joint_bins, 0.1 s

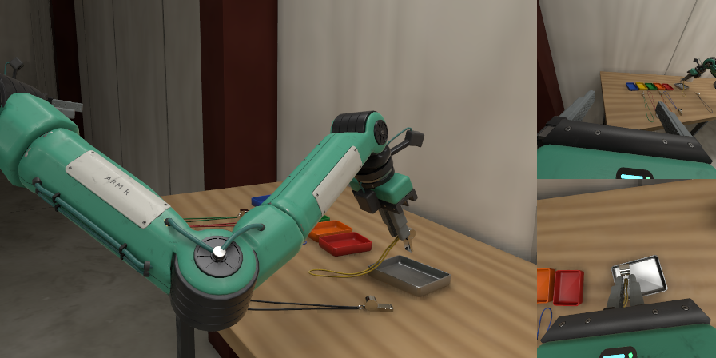R joints -21 60 46 97 -128 85 21, 423 -783 89, 38 -31 -87, -63 -78 0, 11. L joints 39 26 -29 115 -110 51 -14, 611 24 242, 44 -88 -17, -89 -45 1, 110. Torso joints 559. Camera -598 -885 436, 92 31 -25, 32 -95 0

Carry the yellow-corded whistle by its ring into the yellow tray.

129 124 128 138 120 119 133 0 128 128 128 128 128 128 128 255 128
